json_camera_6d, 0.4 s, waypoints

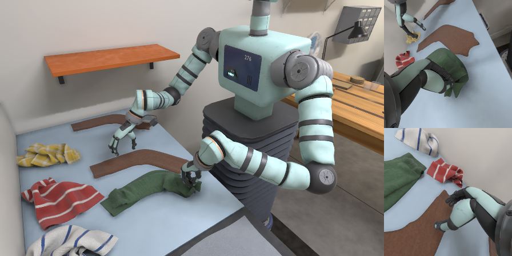R -252 82 868, -4 85 53, -82 28 -50, 53, tips 12 6 104, 18 72 105, 4 72 105. L 5 189 780, 11 87 47, 90 12 -43, 0, tips 11 -40 102, 18 -45 105, 3 -46 104. Base. Camera 1414, 3 -84 -53
{"right": {"position": [-0.252, 0.082, 0.868], "rotation": [0.568, 0.455, -0.685, -0.822, 0.276, -0.498], "gripper": 0.053, "thumb": [0.012, 0.006, 0.104], "index": [0.018, 0.072, 0.105], "middle": [0.004, 0.072, 0.105]}, "left": {"position": [0.005, 0.189, 0.780], "rotation": [0.428, -0.470, 0.772, 0.897, 0.118, -0.426], "gripper": 0.000, "thumb": [0.011, -0.040, 0.102], "index": [0.018, -0.045, 0.105], "middle": [0.003, -0.046, 0.104]}, "base": [0.000, 0.000, 0.000]}

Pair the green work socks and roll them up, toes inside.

{"right": {"position": [-0.252, 0.082, 0.869], "rotation": [0.569, 0.455, -0.685, -0.822, 0.276, -0.498], "gripper": 0.053, "thumb": [0.012, 0.006, 0.104], "index": [0.018, 0.072, 0.105], "middle": [0.004, 0.072, 0.105]}, "left": {"position": [0.001, 0.182, 0.778], "rotation": [0.428, -0.471, 0.771, 0.882, 0.030, -0.471], "gripper": 0.000, "thumb": [0.016, -0.061, 0.090], "index": [0.017, -0.027, 0.096], "middle": [0.004, -0.037, 0.100]}, "base": [0.000, 0.000, 0.000]}
